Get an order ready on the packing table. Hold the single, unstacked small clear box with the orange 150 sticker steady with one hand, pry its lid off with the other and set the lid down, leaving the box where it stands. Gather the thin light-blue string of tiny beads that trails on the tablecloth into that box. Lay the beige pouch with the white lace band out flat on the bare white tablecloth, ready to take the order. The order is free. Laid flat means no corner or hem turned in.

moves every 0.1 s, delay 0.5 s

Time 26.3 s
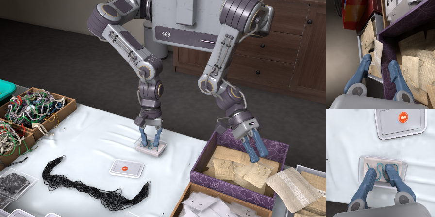C534 R488674450497595469401500511018e454584492 L564650408536553424477585548036e548565450

R478474518500500500540 L504505490
R465477524500501500535 L504506490
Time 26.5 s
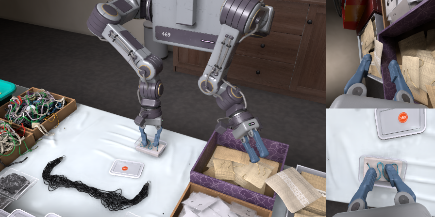C534 R489672450497595469401500511018e454582492 L565650408536553424477585548036e548565450

R457479528 L504507491
R451483530500504500500 L504506491
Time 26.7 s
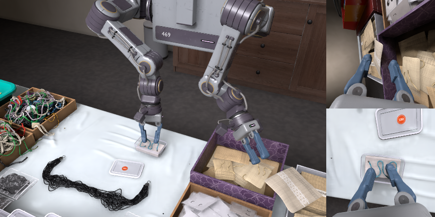C534 R488669451497595469401500510025e453581492 L565651407536553424477585548036e548565449

R449485530500507500500 L503506491
R447487529500510501500 L503505492
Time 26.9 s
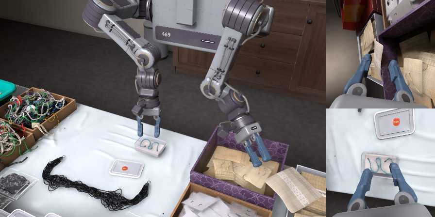C534 R485663454497595469401500510046e448575495 L566652405536553423478585548036e550566448

R446488529500511501500 L503505493
R445489528499512501500 L503504494
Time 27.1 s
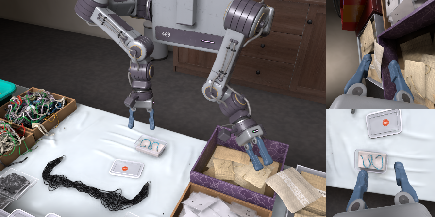C534 R477659459497595469401500511064e441572501 L567653403536553423478585548036e551567447

R445489528499513501500 L503504494
R445489528499513501500 L502504495
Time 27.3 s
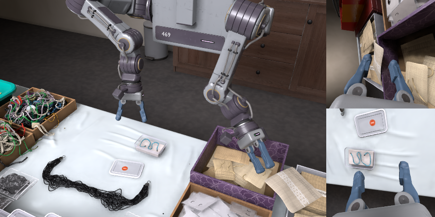C534 R470656463496595468401500513072e437570504 L567654402536553423478585548036e551568447

R445489528499513501500 L503504495
R445490529499513501500e481511557 L503503495
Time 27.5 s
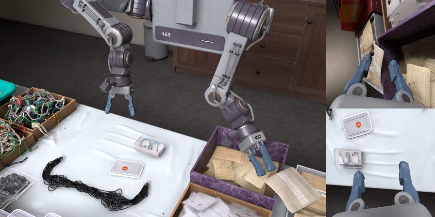C534 R458653469493595468402500521072e427567516 L568655400536553423478585548036e552569446

R444490529499513501500 L503503494
R445489529499513501500 L502504495
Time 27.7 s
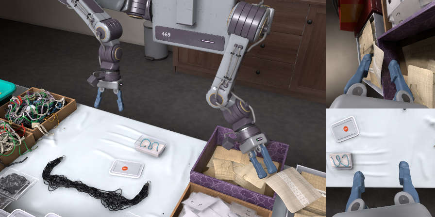C534 R451652473491594468404500527072e424567521 L568656399536553423478585548036e552569446

R445489528499513501500 L502504495
R447489527499512501500 L502503495
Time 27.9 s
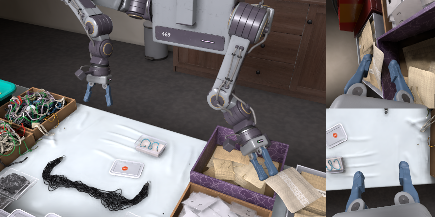C534 R441650478488594468406500535072e419566530 L569656398536553423478585548036e553570446

R450491526499512501500 L503503495
R461493521500510501500 L502503496
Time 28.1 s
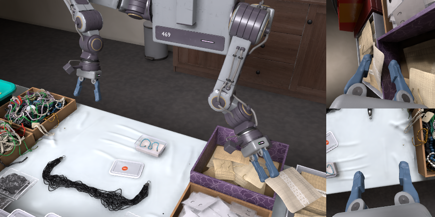C534 R429647484484593468410500544072e414569546 L570657397536553423478585548036e553571445

R472495515500507501500 L501502497
R484497508
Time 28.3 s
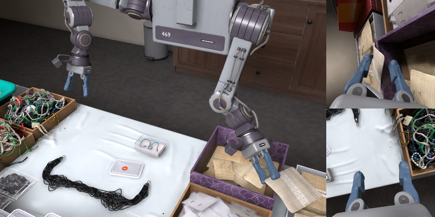C534 R419645489482593469414500551072e412572556 L570658396536553423478585548036e554572445

hold
hold
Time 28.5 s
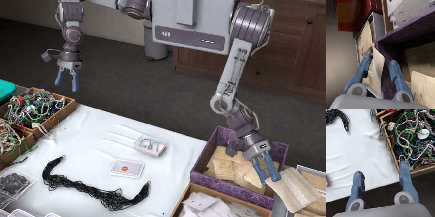C534 R410643494479593469418501557072e412576564 L570659395536553423478585548036e554572444

hold
L500500500499500500464
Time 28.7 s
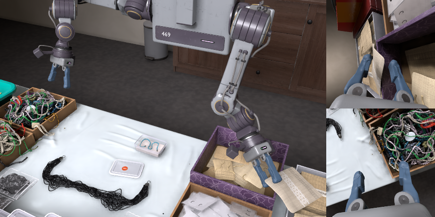C534 R404642497478593470420501561072e413579567 L571659394536553423478585548036e554573444

hold
hold
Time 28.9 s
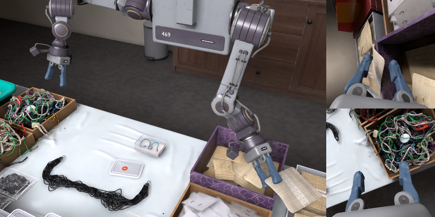C534 R402641498477593470421500561072e413579568 L571659394536553423478585548036e554573444

hold
hold
hold
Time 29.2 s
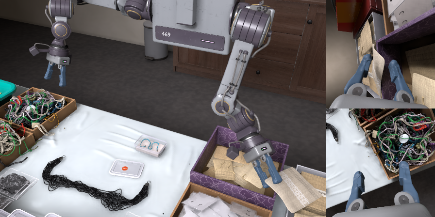C534 R402641498477593470421500562072e413579568 L571659394536553423478585548036e554573444

hold
hold
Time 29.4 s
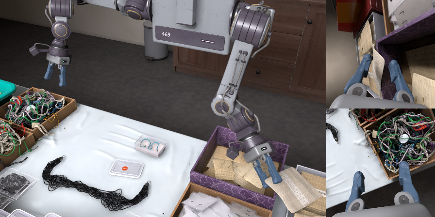C534 R402641498477593470421500562072e413579568 L571659394536553423478585548036e554573444

hold
hold
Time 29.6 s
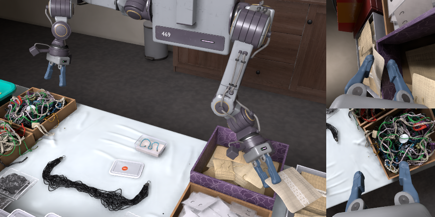C534 R402641498477593470421500562072e413579568 L571659394536552423478585547019e554573444

hold
hold
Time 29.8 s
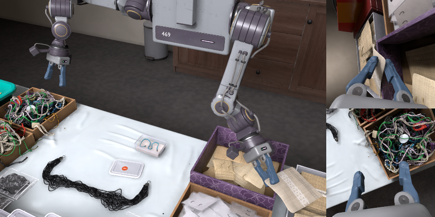C534 R402641498477593470421500562072e413579568 L571659394536552423478585547002e554573444

L500495500
L500488501
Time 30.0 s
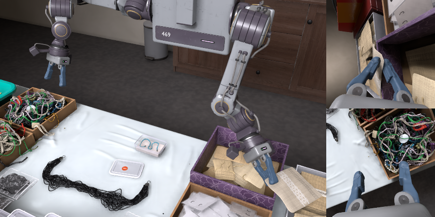C534 R402641498477593470421500562072e413579568 L571659394536552423478585547002e554573444

L498477502
L497467504
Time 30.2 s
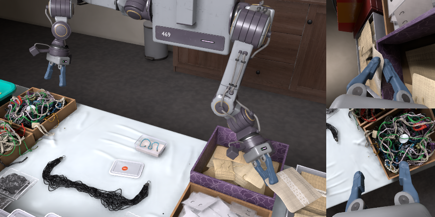C534 R402641498477593470421500562072e413579568 L571659394536552423478585547002e554573444

L493459507
L490455510
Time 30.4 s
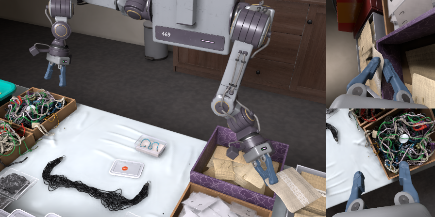C534 R402641498477593470421500562072e413579568 L571659394536552423478585547002e554573444

L487453513
L485455514
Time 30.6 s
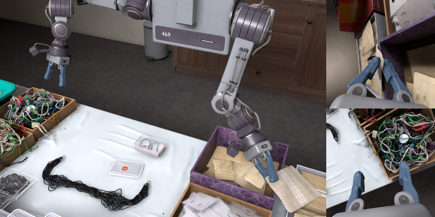C534 R402641498477593470421500562072e413579568 L570655395536553423478585548002e555569445

L488463512
L491473509
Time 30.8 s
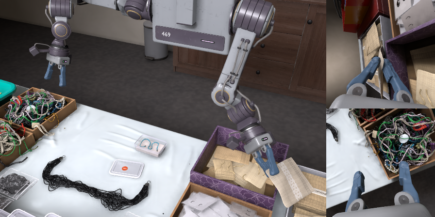C534 R402641498477593470421500562072e413579568 L570650395536553423478585548002e556566446

L495485505
hold
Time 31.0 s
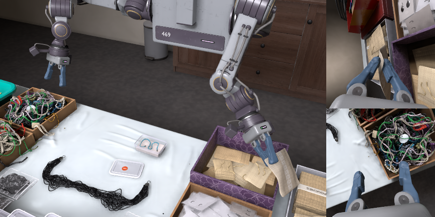C534 R402641498477593470421500562072e413579568 L568642397535553423478585548002e556559449

hold
hold
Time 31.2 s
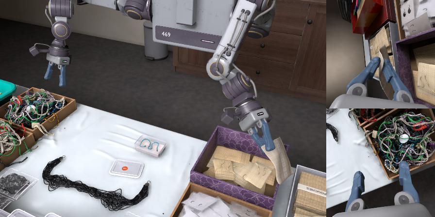C534 R402641498477593470421500562072e413579568 L565633400535553423478585548002e557552453

hold
L493500503501503500500
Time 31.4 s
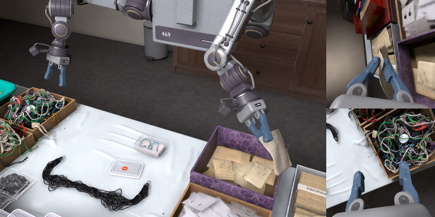C534 R402641498477593470421500562072e413579568 L564629402536553423478585548002e557546458

L483501508501506499500
L468501516502512499500
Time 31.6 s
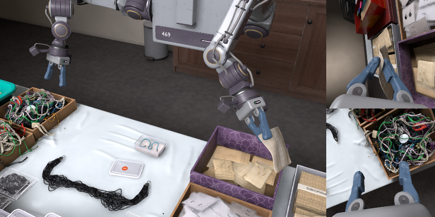C534 R402641498477593470421500562072e413579568 L563628402536553423478585548002e557546458

L456502522502516499500
L447502526503520500500
L442503528503521500500
L440503529503522499500
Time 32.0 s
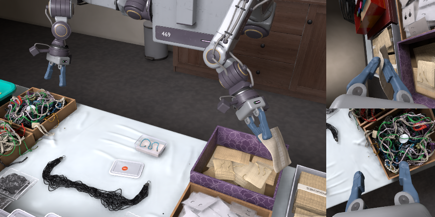C534 R402641498477593470421500562072e413579568 L562628402534553422479585548002e556546458

L440503530503522499500
L439503531503523499500
